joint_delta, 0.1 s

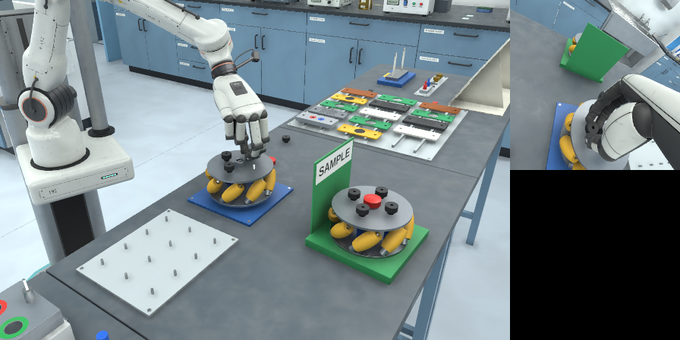R joints -49 13 104 -55 53 62, 522 401 110, 0 0 -100, 100 -3 0, 16, tips 17 47 175, 33 83 177, 9 84 176, -15 61 79, -31 59 73. Torso joints 464. Camera 1399 -117 616, -75 45 -48, 53 85 -2

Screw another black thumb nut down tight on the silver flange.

R500502496500507497486t508514496i499494498m500494497r500500500l501500501
